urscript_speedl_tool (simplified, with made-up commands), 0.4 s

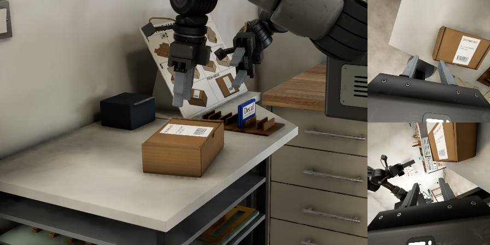R 121 309 1499, -34 31 -89, 11 95 29, 50. L -11 303 1238, -13 99 4, 27 0 96, 50. Camera 1403, -1 28 96, 100 3 0

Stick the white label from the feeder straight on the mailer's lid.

right: speedl(in_tool([0.000, 0.000, 0.000, 0.00, 0.00, 0.00]), a=5)
right: rq_move(139)
left: speedl(in_tool([-0.001, -0.005, -0.001, 0.00, 0.00, 0.00]), a=5)
left: rq_move(139)
